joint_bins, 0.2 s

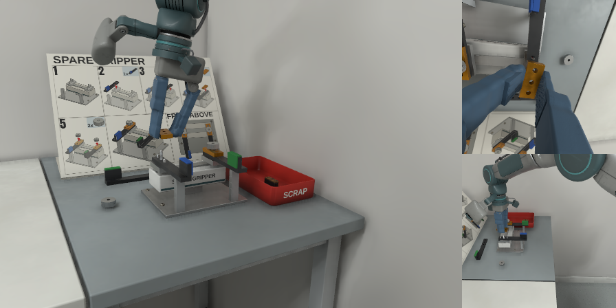R joints 31 64 55 10 67 -34, 660 -338 134, 1 18 -98, 2 98 18, 20. Torso joints 301. Base. Camera -23 -195 280, 89 -38 -26, -39 -92 3

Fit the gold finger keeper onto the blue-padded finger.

127 131 126 127 131 105 36 128 128 128 128
